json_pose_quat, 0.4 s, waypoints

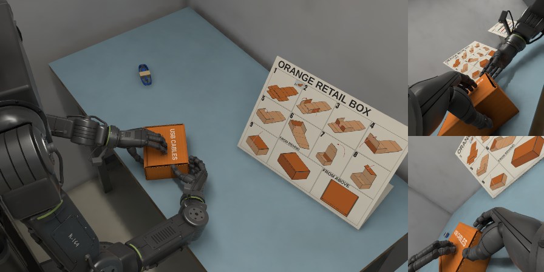R 426 -9 862, -23 97 -6, 96 21 -20, 48, tips 13 9 105, 18 70 105, 4 70 105, -11 70 103, -23 72 92. L 359 61 853, 47 -16 -87, -82 28 -50, 68, tips 13 1 105, 18 -80 105, 3 -80 105, -11 -80 102, -23 -81 90. Base. Camera 161 -747 1878, 27 60 -75, 91 -41 0
{"right": {"position": [0.426, -0.009, 0.862], "rotation": [0.579, -0.506, -0.522, -0.370], "gripper": 0.048, "thumb": [0.013, 0.009, 0.105], "index": [0.018, 0.070, 0.105], "middle": [0.004, 0.070, 0.105], "ring": [-0.011, 0.070, 0.103], "little": [-0.023, 0.072, 0.092]}, "left": {"position": [0.359, 0.061, 0.853], "rotation": [0.151, -0.560, 0.787, -0.211], "gripper": 0.068, "thumb": [0.013, 0.001, 0.105], "index": [0.018, -0.080, 0.105], "middle": [0.003, -0.080, 0.105], "ring": [-0.011, -0.080, 0.102], "little": [-0.023, -0.081, 0.090]}, "base": [0.000, 0.000, 0.000]}

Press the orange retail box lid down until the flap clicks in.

{"right": {"position": [0.425, -0.009, 0.862], "gripper": 0.049, "index": [0.018, 0.069, 0.105]}, "left": {"position": [0.358, 0.062, 0.845], "index": [0.018, -0.079, 0.105], "little": [-0.023, -0.080, 0.089]}}
